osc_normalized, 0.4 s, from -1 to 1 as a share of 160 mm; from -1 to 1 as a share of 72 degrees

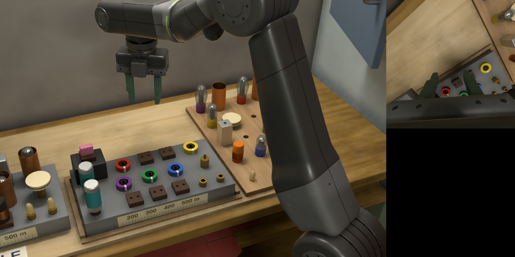R 615 99 974, 0 1 -100, -60 -80 0, 51. Base. Camera -268 468 1575, 70 -40 -59, -49 -87 1

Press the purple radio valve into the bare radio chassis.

[0.186, -0.492, -0.060, -0.004, -0.005, 0.432, 0.08, 0.000, 0.000, 0.000]
